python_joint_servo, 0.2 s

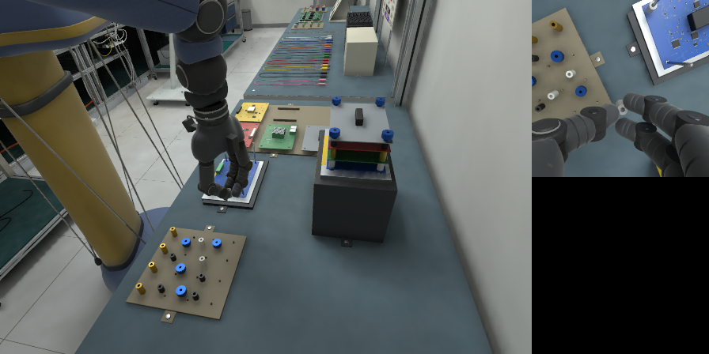R joints 78 81 -105 117 -63 -12 77, 508 -540 127, 1 6 -100, 70 71 5, 0, tips 0 -12 175, 15 12 178, -15 5 176. Torso joints 903. Base. Camera 570 -1029 538, 3 78 -62, 99 -10 -7
arm.servo_j([1.355, 1.414, -1.841, 2.035, -1.106, -0.207, 1.346])
arm.gripper.move(0.000)
arm.move_thumb(0.000, -0.012, 0.175)
arm.move_index(0.015, 0.012, 0.178)
arm.move_middle(-0.015, 0.005, 0.176)
torso.move(0.903)
base.move(0.000, 0.000, 0.000)

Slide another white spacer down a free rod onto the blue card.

arm.servo_j([1.350, 1.343, -1.830, 2.064, -1.110, -0.223, 1.441])
arm.move_thumb(0.000, -0.007, 0.173)
arm.move_index(0.015, 0.005, 0.175)
